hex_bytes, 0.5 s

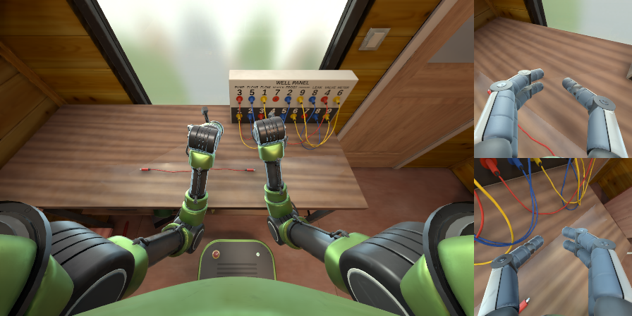R 173 520 435, 61 70 37, 76 -39 -52, 29, tips 0 -23 145, 12 22 147, -12 23 147. L -163 483 474, -57 52 64, 82 25 52, 29, tips 0 24 145, 12 -22 147, -12 -22 147. Base. Head 0 56. Camera 638, 0 83 55, 100 0 0

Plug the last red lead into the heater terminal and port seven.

4F85FE6AC4B5744A93C508008008008008008008008008005C3299BDBBAC67365EC4D800800800800800800800800800800800800800800
